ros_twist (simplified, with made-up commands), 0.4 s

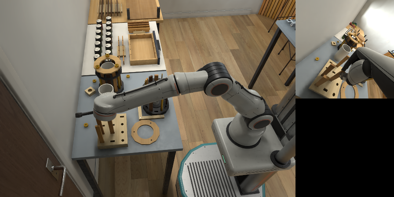R 733 -128 1019, 0 -4 -100, -1 -100 4, 0, tips 21 53 176, 23 78 178, 9 62 98, -14 57 87, -30 56 78. Base. Camera 618 544 1950, -8 -63 -77, -99 12 0

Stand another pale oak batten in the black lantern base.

twist: {linear: {x: 0.001, y: -0.002, z: 0.057}, angular: {x: 0.00, y: 0.00, z: 0.00}}
gripper: {position: 0.000}
thumb: {thumb_x: 0.000, thumb_y: 0.000, thumb_z: 0.000}
index: {index_x: 0.000, index_y: 0.000, index_z: 0.000}
middle: {middle_x: 0.000, middle_y: 0.001, middle_z: -0.013}
ring: {ring_x: -0.002, ring_y: 0.004, ring_z: -0.014}
little: {little_x: -0.001, little_y: 0.004, little_z: -0.010}
cmd_vel: {linear: {x: 0.000, y: 0.000}, angular: {z: 0.000}}
